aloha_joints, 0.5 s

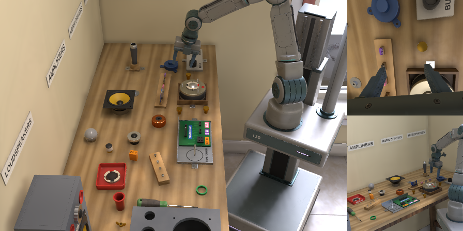R joints 137 25 58 110 -28 47 -94, 65 -489 109, 4 -20 -98, -47 86 -20, 68. Torso joints 395. Base. Camera 1470 295 1153, -66 -39 -64, -51 86 0
[2.393, 0.436, 1.017, 1.925, -0.493, 0.819, -1.638, 0.62, 0.395, 0.000, 0.000, 0.000]

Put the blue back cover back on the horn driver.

[2.283, 0.565, 0.878, 1.756, -0.884, 0.767, -1.953, 0.62, 0.395, 0.000, 0.000, 0.000]
